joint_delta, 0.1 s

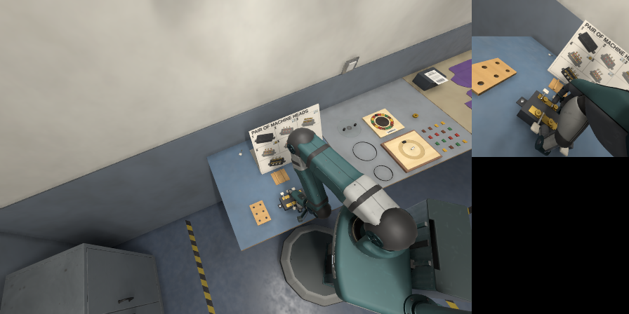R joints 41 85 133 -77 13, 288 -168 61, 13 6 -99, 63 -78 3, 33, tips 15 14 109, 15 80 110, 7 44 74. Torso joints 969. Base. Camera 337 203 1205, 25 -43 -87, -95 -29 -13

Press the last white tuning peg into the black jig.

R540446498565457501t500500500i500500500m500500499 B500500500
